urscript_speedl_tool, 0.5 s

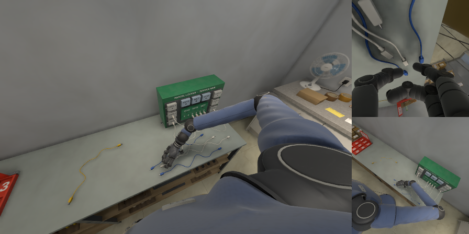R -93 871 339, -54 74 -40, 20 -35 -91, 0, tips 0 -28 170, 15 15 178, -15 -25 119. Base. Head -24 47. Camera 926, 0 73 68, 100 0 0

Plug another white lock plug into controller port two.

speedl(in_tool([0.018, -0.015, 0.049, 0.01, -0.01, 0.02]), a=5)
rq_move(254)
set_thumb([0.000, 0.000, 0.000])
set_index([0.000, 0.000, 0.000])
set_middle([0.000, 0.000, 0.000])
set_base([0.000, 0.000, 0.000])
set_head([0.00, 0.00])
